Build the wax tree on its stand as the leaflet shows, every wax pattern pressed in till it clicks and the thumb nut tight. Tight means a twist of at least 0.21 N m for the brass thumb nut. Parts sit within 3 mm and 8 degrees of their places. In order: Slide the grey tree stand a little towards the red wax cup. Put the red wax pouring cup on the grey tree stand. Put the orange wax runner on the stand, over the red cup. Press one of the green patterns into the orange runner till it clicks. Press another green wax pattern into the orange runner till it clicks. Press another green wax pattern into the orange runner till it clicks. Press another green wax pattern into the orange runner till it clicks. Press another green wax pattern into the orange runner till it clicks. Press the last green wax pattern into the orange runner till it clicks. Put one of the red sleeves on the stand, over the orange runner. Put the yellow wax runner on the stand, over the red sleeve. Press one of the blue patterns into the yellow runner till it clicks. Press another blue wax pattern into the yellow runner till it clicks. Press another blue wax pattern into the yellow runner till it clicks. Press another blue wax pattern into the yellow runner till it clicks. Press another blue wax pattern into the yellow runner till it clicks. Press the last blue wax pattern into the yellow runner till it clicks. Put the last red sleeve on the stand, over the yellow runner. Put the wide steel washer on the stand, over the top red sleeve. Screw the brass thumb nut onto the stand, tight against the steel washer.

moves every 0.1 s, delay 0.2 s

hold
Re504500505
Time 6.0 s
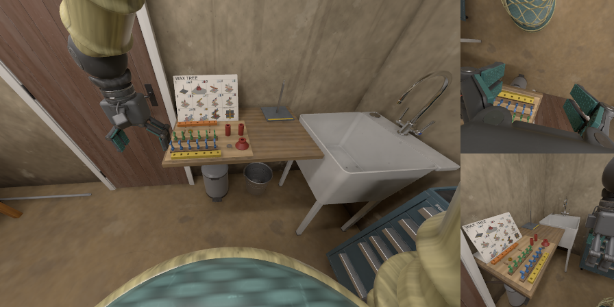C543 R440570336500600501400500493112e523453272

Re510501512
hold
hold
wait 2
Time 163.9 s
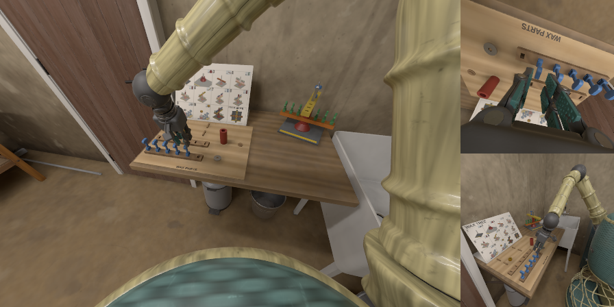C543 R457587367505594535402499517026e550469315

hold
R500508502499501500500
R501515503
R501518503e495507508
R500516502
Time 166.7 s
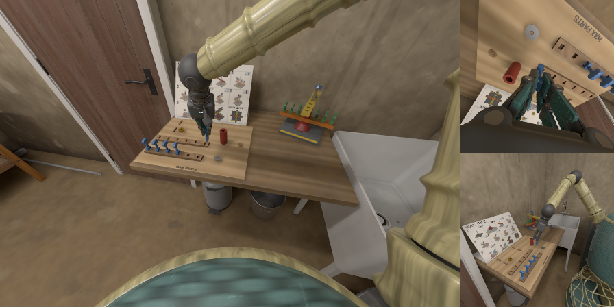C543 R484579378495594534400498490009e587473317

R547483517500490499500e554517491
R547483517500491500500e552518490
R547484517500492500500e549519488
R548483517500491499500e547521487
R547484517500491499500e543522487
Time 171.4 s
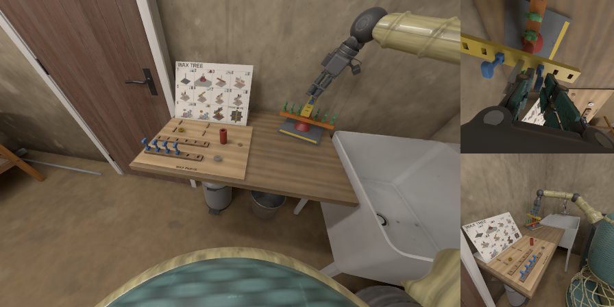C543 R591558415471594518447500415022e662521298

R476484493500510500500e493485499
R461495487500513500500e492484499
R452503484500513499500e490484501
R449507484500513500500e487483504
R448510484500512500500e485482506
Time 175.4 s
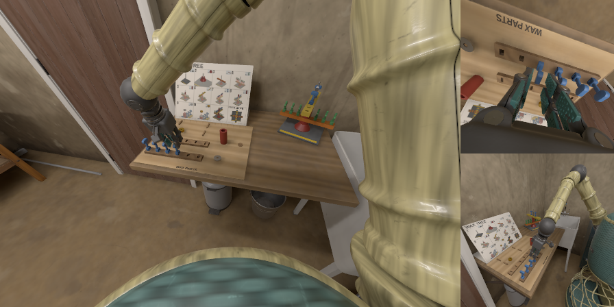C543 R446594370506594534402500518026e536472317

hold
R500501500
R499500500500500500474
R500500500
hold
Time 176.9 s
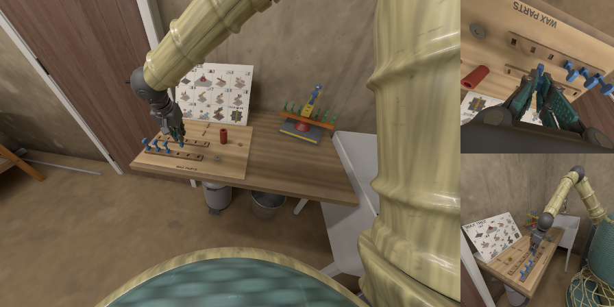C543 R456585376502594535400499507009e552471319

R545485525500492500500e552506503
R545487525500492500500e552509504
R545487525500493499500e549510502
R545487524500494499500e547510500
R545487524500494500500e546511498
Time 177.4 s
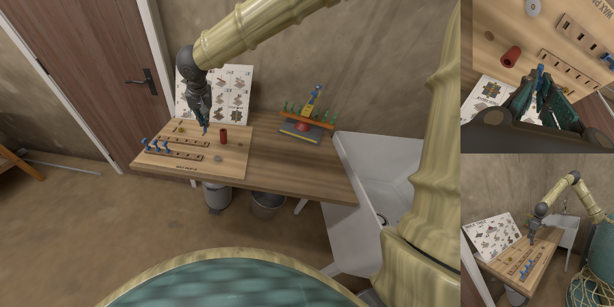C543 R480576389496594534400499492009e581475320

R546488524500494500500e544513497
R546488524500494499500e542515496
R545489524500494499500e540516496
R545489525501494500500e538516496
R545489525501494500500e536516495
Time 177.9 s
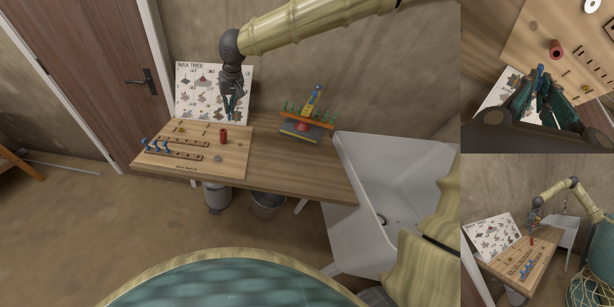C543 R506570403493594533402500480009e605482319

R546490524500494499500e534517495
R546490524500495499500e532518495
R546490525500495500500e529518495
R546490525500494500500e527518496
R545491524501494500500e524517496
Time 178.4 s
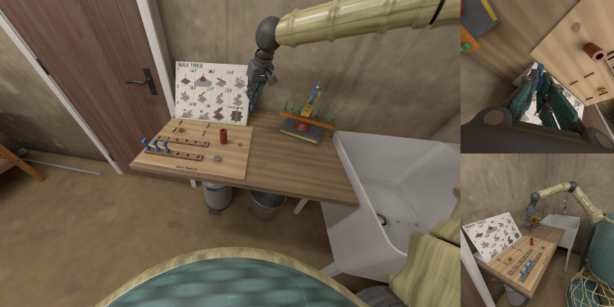C543 R531564417489594532405499469009e624492317

R545492524501494499500e522517497
R546491524500494499500e519517498
R546491524500494500500e517517499
R546492524501494500500e516517499
R547491523501493499500e514516500
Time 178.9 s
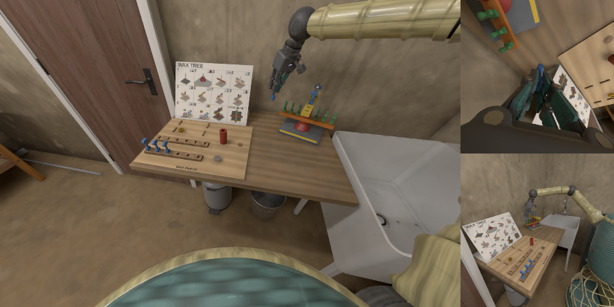C543 R557559431485594531410499457009e636502316

R546492522500492499500e511515502
R547493522500491500500e510516503
R547493520501490500500e509516503
R549494517501488500500e509516503
R548495512501486499500e509516503
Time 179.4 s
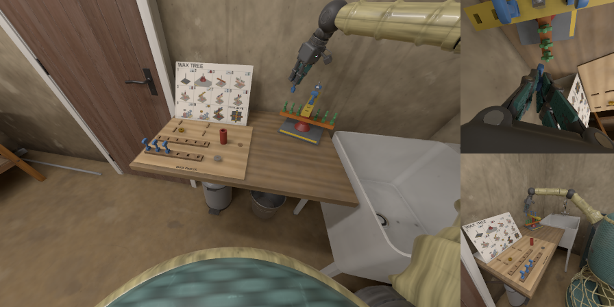C543 R583555443479594528418499443009e642512317

R541499503500484499500
R534502495500482499500
R525503489500484500500
R516504486500487500500
R509504488500491500500
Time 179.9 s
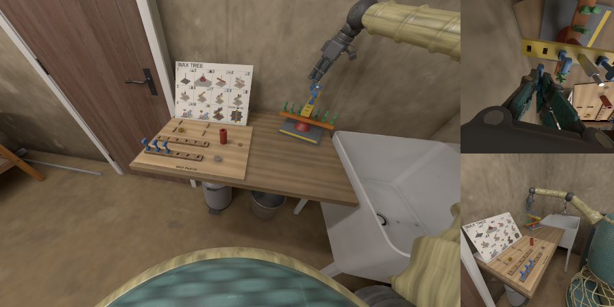C543 R604555444472594522439500421009e648519316

R504502492500494500500
hold
hold
hold
hold
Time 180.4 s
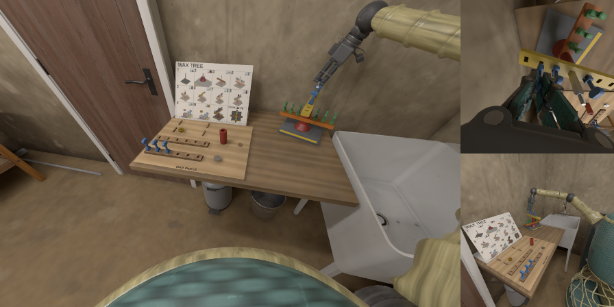C543 R607556440470594519447500415009e651521314

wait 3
R498502499
R498504499499500499500
R499507499
R499508500
R500508499
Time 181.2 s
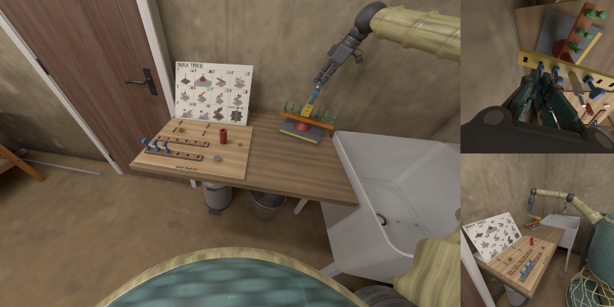C543 R607558440471594518447500415009e651521314

R500508499
R499507499e504508500
R499505500e503507500
Re501502500
R498503499500499500500
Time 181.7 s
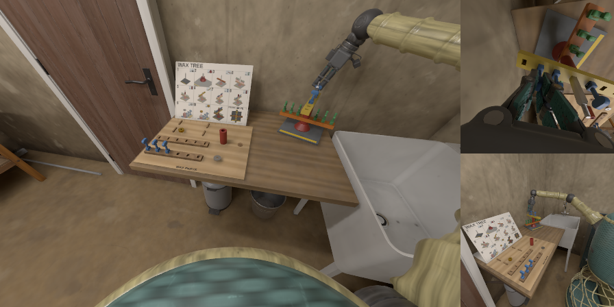C543 R607561440471594519447500415009e652524314

hold
hold
R499500499
R499498499500500500514
R499497499500500500513
hold
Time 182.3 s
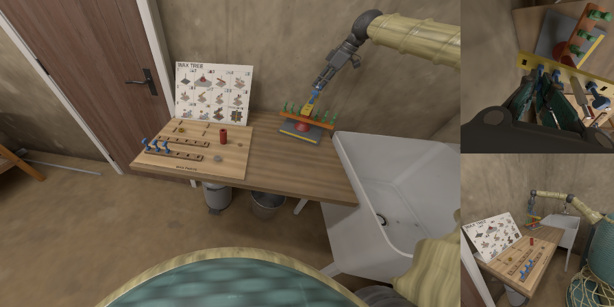C543 R607561440471594518447500415009e652524314

hold
R499498500
R499489500
R498479500
R496474499500502500500
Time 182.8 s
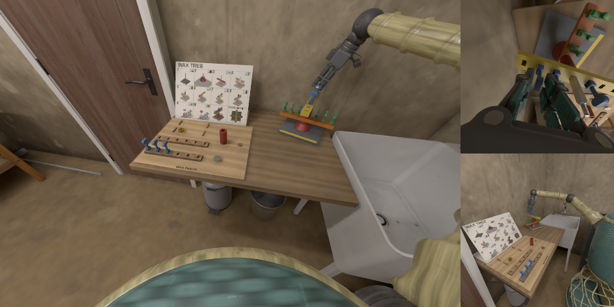C543 R607561440471594518447500415022e652523314

R491476498500504500500
R477482495500507500500
R462491491500510499500e496489496
R452498488500511499500e496490496
R448503486500511500500e495488497
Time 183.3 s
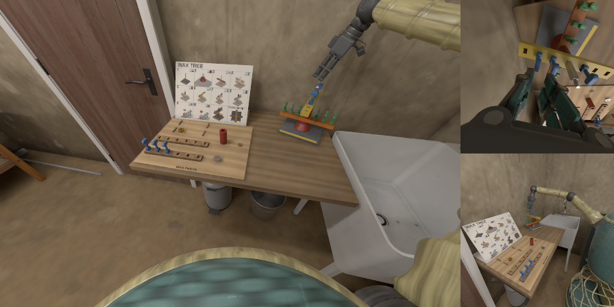C543 R600549439472594521440500420022e649516313

R448507484500510501500e494487497
R449507483500509501500e492487498
R449508481500509500500e490487500
R449508480500509500504e489485500
R450508479500508500500e487484501
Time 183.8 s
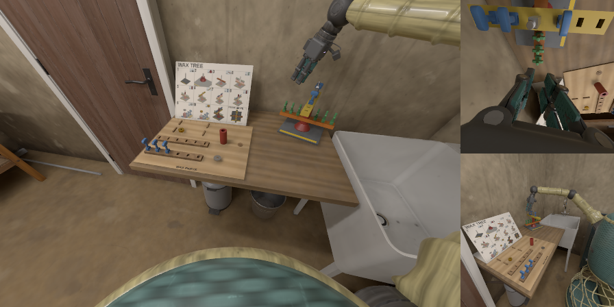C543 R573552430477594526425500433022e645509312

R450508479500507501500e484484503
R451508479500507501500e483484504
R451509478500507500500e480482505
R451509478500507500500e477481505
R450509478499507501500e474481506
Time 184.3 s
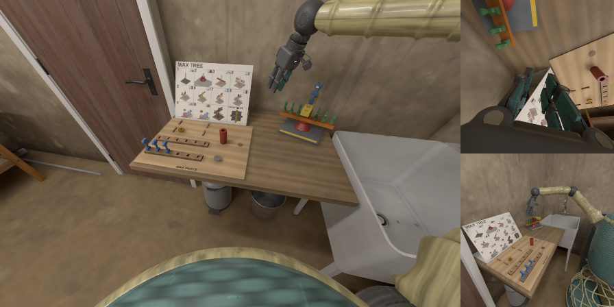C543 R545557418481594529416500446026e635499313

R450510479499507501500e471481507
R451510480500507500500e468481508
R451510479500507500500e466481508
R450509479500507501500e463481507
R451509480500507500500e460481507
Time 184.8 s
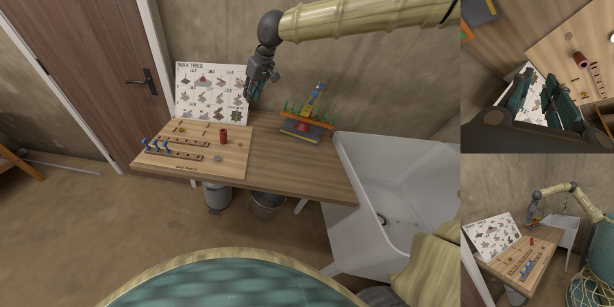C543 R518563407486594531409500458026e618488317

R450510479500507500500e457482507
R450511479500507501500e456483506
R451511479500507501500e453484504
R451511480500508500500e451485503
R450511480500508500500e449487503
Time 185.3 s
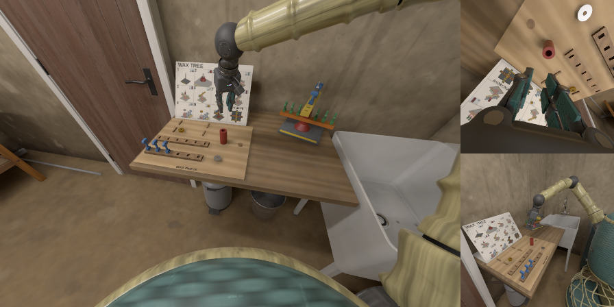C543 R491569395490594533404500471026e594478320

R451511480500508500500e448488501
R452512479500509501500e446490499
R452513479500510501500e445492498
R452515480500511500500e443495497
R452517480500512500500e441498496
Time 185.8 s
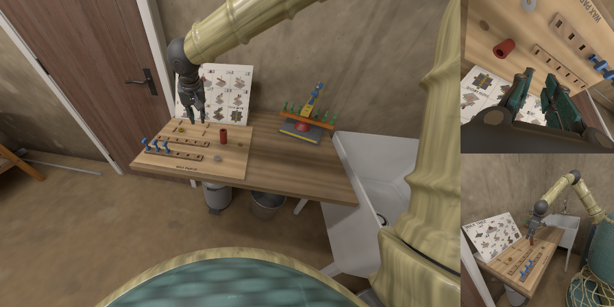C543 R464576384496594534401500488026e564472320

R453518480500512501500e442501494
R459516483500512501500e448502493
R467514486500511500500e456504494
R477511490500508500500
R486507494500504500500
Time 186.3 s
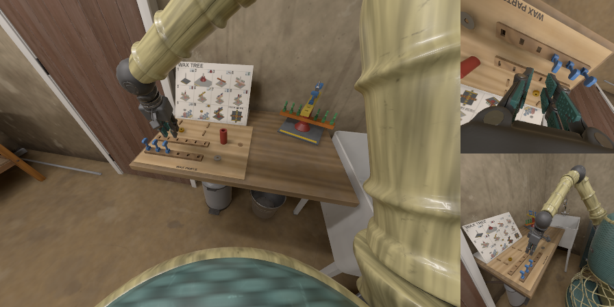C543 R440585373504594534401500511026e534472316

R494503497500502501500
hold
hold
hold
hold
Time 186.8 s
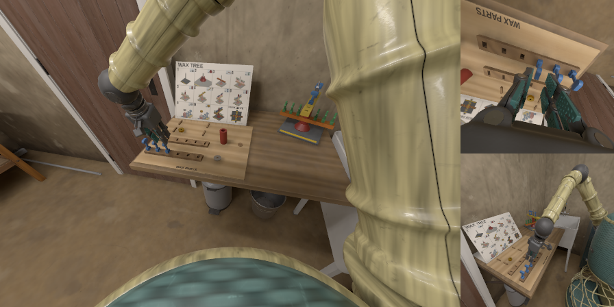C543 R434587371505594534402499517026e528473315

hold
R501500500
hold
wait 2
R500507501
R501515503
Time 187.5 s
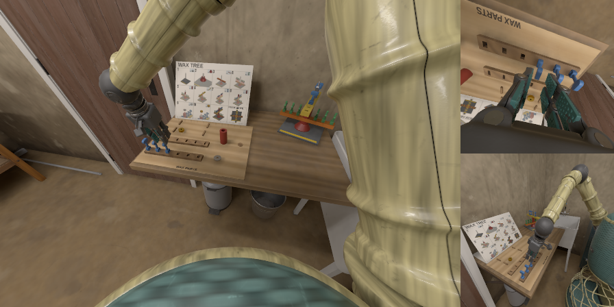C543 R435587371505594534401499517026e529473315

R501518503e494507506
R500516503e495506506
R500511502e495504504
R500507501e497503502
Re499502501
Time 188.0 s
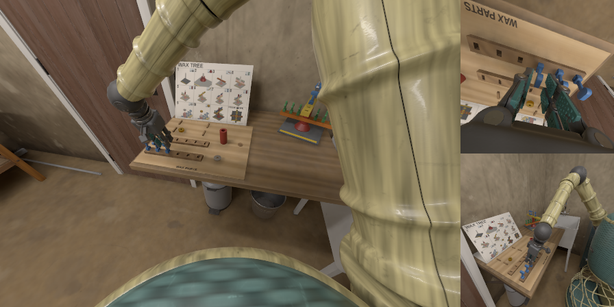C543 R435595372505594534402499517026e526476318

hold
R500500499500500500474
hold
R500500500
hold
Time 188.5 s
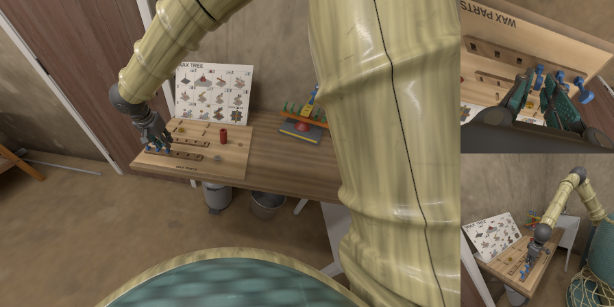C543 R435596372505594534401499517010e526476318

hold
hold
R500491500
R503481501500498500500
R515476503500494500500e527491500
R528476506500490500500e543491502
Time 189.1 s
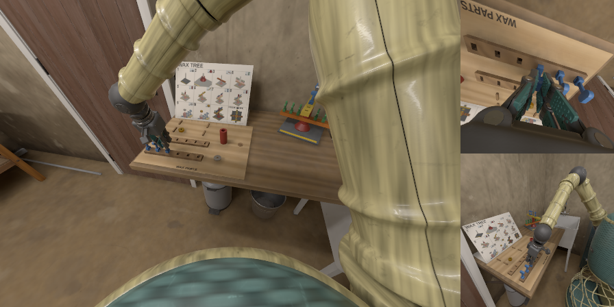C543 R435594372505594534401499517009e528474317

R540479509500488500500e553492503
R547482510500488500500e558494503
R550484511500489500500e560496502
R550485512500490499500e559500500
R550485511500491499500e558503498
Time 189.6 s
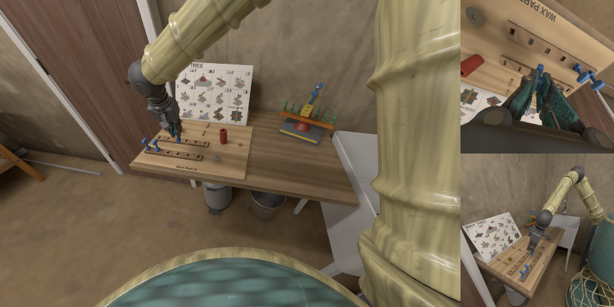C543 R454582377498594535400499497009e557470318

R550485511499491499500e559505496
R549485511499491500500e558507495
R550485512500491500500e558509493
R550485511500492499500e556511492
R549484511500492499500e554514491
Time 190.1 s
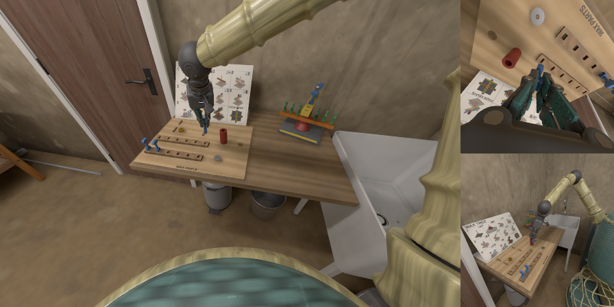C543 R482574383492594533402499479009e590474316

R549485511500492499500e552515489
R550486511500493499500e550517487
R550486511500493500500e548519487
R550486512500492500500e547521486
R550486512500492500500e544522486
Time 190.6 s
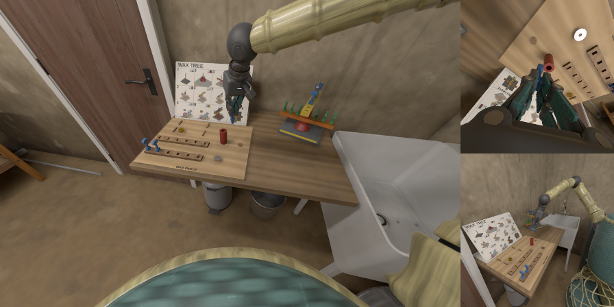C543 R510565390487594532407500464009e619483310

R550487511500492499500e540523486
R549487512500491499500e537523486
R550488512500491499500e535524486
R551488512500491499500e533525486
R551489511500490500500e530525487
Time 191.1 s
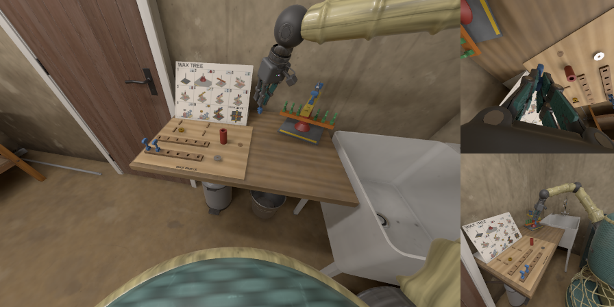C543 R538558397482594530414500449009e642496302

R551491511500489500500e528525488
R550495511500488499500e524525490
R551498512500486499500e522526492
R550501511500485499500e520525493
R544504509500485500500e516522495
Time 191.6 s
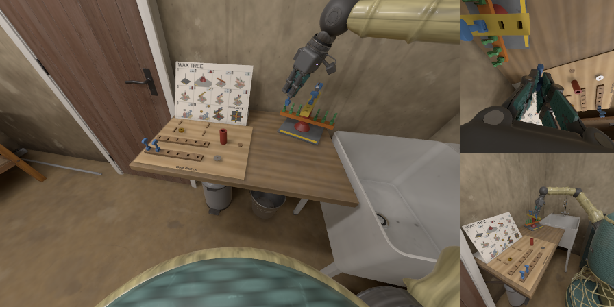C543 R566554403476594525427500431009e658511296

R535506507500487500500e512519497
R523505505500491499500
R512503502500494499500
R504501501
hold
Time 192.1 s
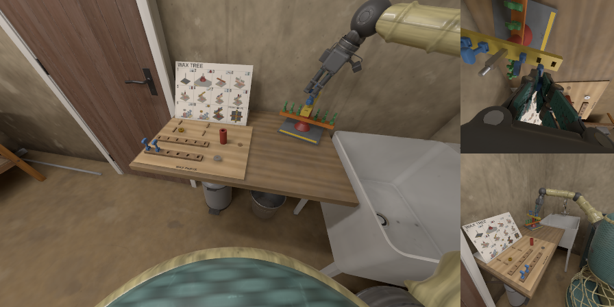C543 R586556407471594519445500416009e663520294

hold
hold
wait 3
R498499500
hold
hold
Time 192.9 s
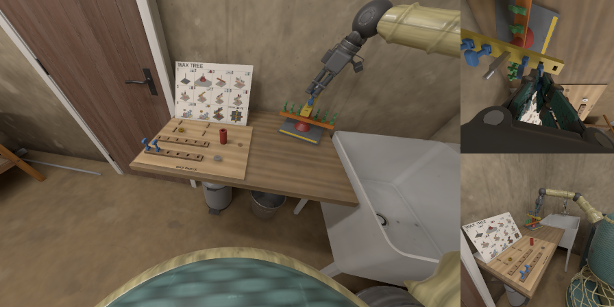C543 R586556407471594519446500416009e663520294

hold
R500503499
R500505499
R499507499499500500500
R499508499
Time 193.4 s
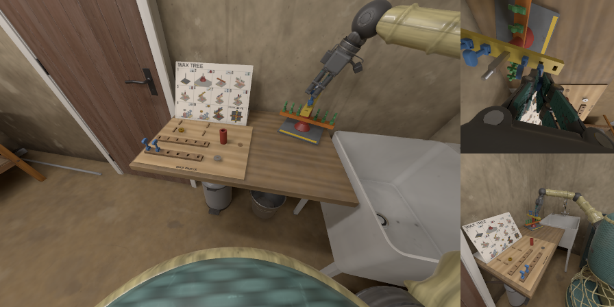C543 R587558407471594519446500416009e664520294

R499509500
R500508500
R500506500
R500504499
R500504500
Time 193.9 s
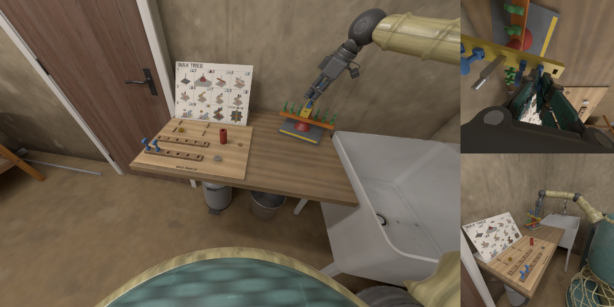C543 R586562407471594518446500416009e664521294

R500504500
hold
hold
R500501500
R500498500499500500515
R499498500499500500513
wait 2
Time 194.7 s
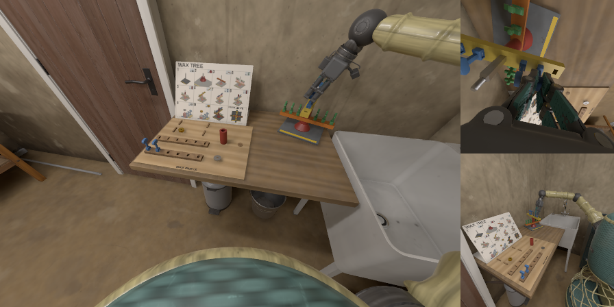C543 R587561407471594518446500416021e664521294

R500497500
R500489500
R499480499500501499500
R496475499501502499500e496492500
R492476498501504500500
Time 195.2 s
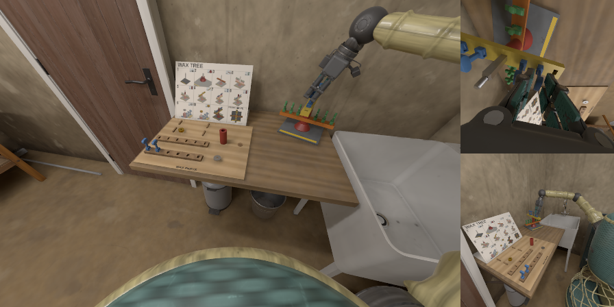C543 R587558407471594518446499416022e663519294

R480484496500507500500
R466492493500510500500
R454500491500512500500
R450505490500512500500e484482508
R449507489500511500500e481482511
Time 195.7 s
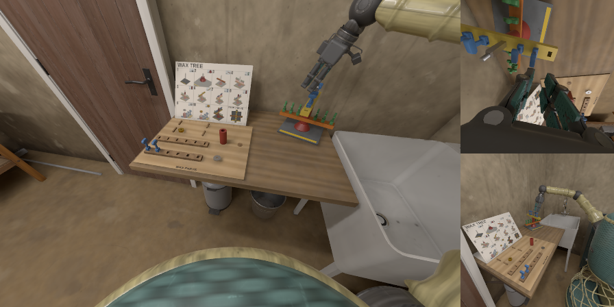C543 R576550405474594522436500423022e658511295

R449509490500510500504e479480511
R448509490500509500500e476478512
R447509489500509501500e473477513
R449510489500508501500e471477513
R450510489500508500500e468477513
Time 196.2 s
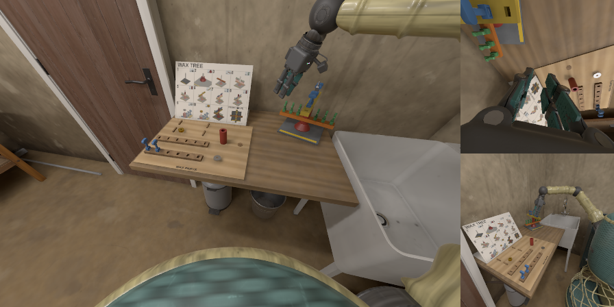C543 R547554399479594526422500438026e645499302

R449510490500508500500e464477514
R448510490500508501500e462477514
R449510490501508501500e460478514
R450510490501507500500e458479513
R449511490500507500500e454480513
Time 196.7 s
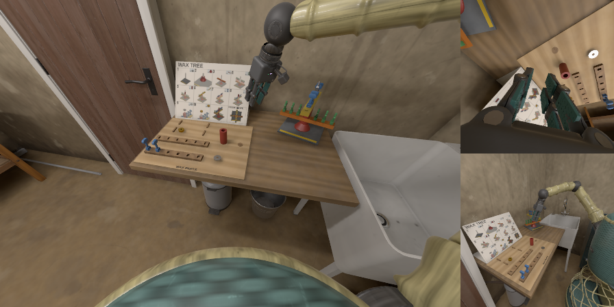C543 R520560393484594529413500451026e624486309

R448511489500507501500e452481512
R449511489500508501500e451483511
R450510490500508500500e449485509
R450511490500508500500e446486508
R449511490500508500500e446488507
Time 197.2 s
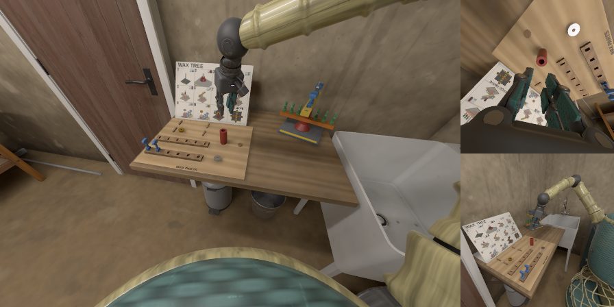C543 R492566387488594532406500465026e596475315

R449511490500508500500e444490505
R450512490501508501500e445492503
R451512490501509501500e445494502
R451512489500509500500e443497501
R451514490500510500500e442500499
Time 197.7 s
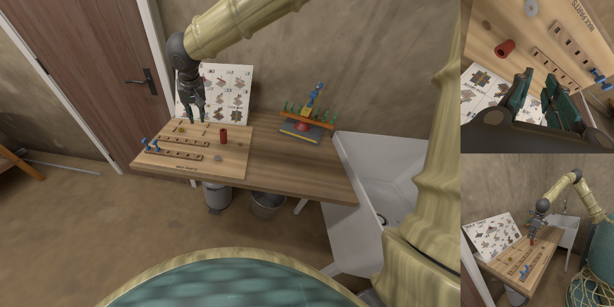C543 R464573382494594534402500480026e565470318

R451515490501512501500e441503497
R452516490501513501500e441505496
R454517490500513500500e442508496
R459517492500512500500e448510496
R466515493500511500500e458510496
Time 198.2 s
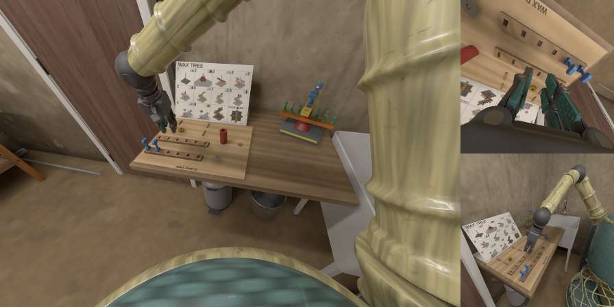C543 R437581376501594534400500503026e532472316

R477510495500508501500e471508496
R486506497501505501500e483505497
Re493502499
R499500499500500500500
hold
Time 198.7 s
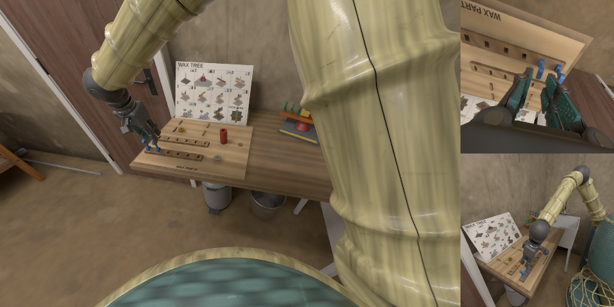C543 R423587373507594534402500519026e517476314

R500500500
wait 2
R501500500
hold
R501500500
hold
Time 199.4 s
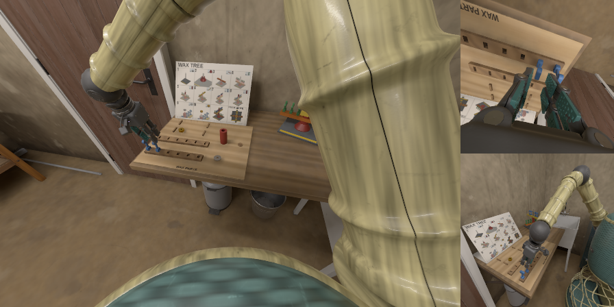C543 R423587373507594534402500519026e517476314

hold
hold
R500507501
R501515503
R501518503
R500516502
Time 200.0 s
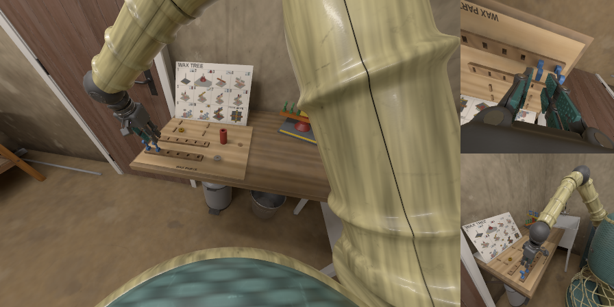C543 R424591374507594534402501519026e516477315

R500511501
R500507501
R501504501
hold
hold
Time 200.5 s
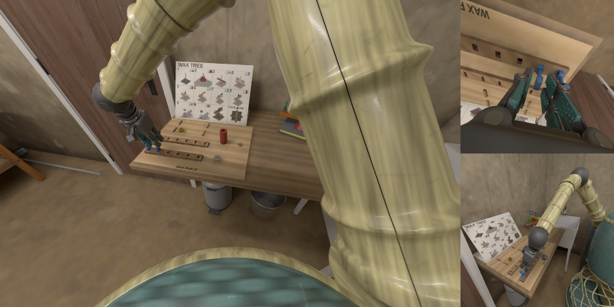C543 R424596375507594534402500519026e514479316

R499500500500500500474
hold
hold
hold
hold
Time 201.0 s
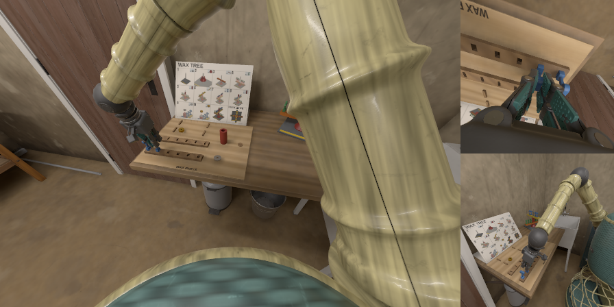C543 R424596375507594534402500519009e514479316

hold
R501491500e506498501
R503482501500499500500e512495500
R513478505500496500500e522491501
R525479510500493500500e534490504
R536482516500491500500e544490506
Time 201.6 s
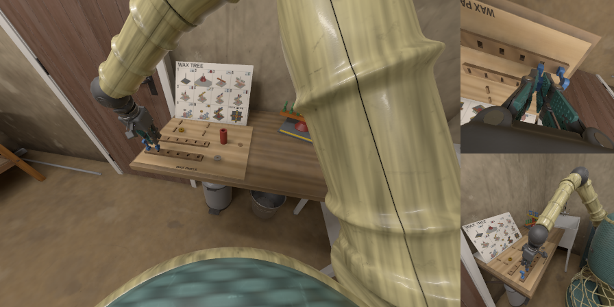C543 R426590376506594534401501516009e520477317

R544484519500491500500e549492507
R547486520500492500500e551494507
R548488520499493500500e551496506
R548489521499493500500e550498505
R548489521500494500500e550500504
